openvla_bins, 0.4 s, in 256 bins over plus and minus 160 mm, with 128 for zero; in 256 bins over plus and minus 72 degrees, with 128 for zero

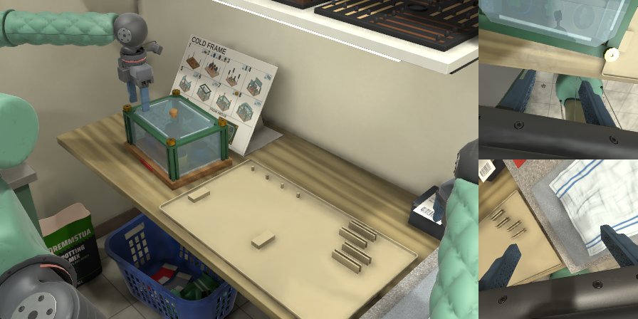R 381 140 899, 15 61 78, 39 68 -62, 110. L -280 -160 1469, 0 84 55, 62 43 -66, 60. Base. Camera 920, 0 -84 -55

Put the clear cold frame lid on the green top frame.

done
